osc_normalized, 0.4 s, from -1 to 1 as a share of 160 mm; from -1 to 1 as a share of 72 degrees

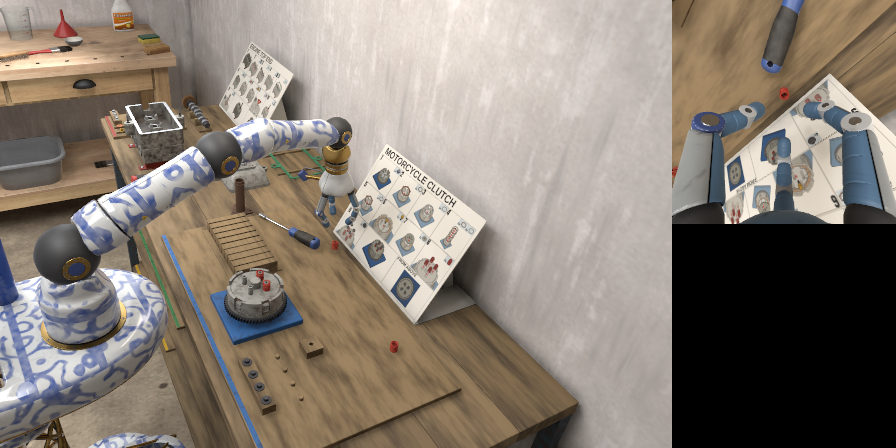R 716 52 118, 7 0 -100, 99 14 7, 51, tips 0 -33 147, 29 17 147, -29 17 147. Base. Camera -36 -923 919, 51 66 -56, 82 -57 7

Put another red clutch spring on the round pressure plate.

[0.026, 0.014, -0.309, 0.000, -0.004, -0.001, 0.28, 0.000, 0.000, 0.000, 0.000, 0.000, 0.000, 0.000, 0.000, 0.000, 0.000, 0.000, 0.000]
